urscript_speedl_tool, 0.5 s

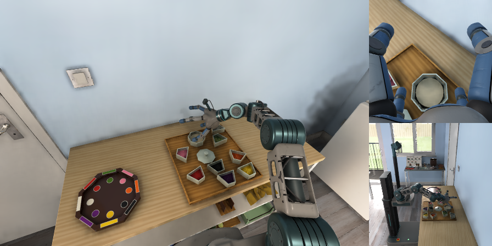R 47 592 688, -75 57 33, 66 58 48, 160, tips 0 -89 158, 89 0 158, 0 89 158, -89 0 158. Base. Camera 727, 0 65 76, 100 0 0

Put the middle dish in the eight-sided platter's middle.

speedl(in_tool([-0.053, 0.046, 0.052, 0.00, -0.01, -0.01]), a=5)
rq_move(19)
set_thumb([0.000, 0.016, 0.000])
set_index([-0.018, 0.000, 0.000])
set_middle([0.000, -0.018, 0.000])
set_ring([0.017, 0.000, 0.000])
set_base([0.000, 0.000, 0.000])
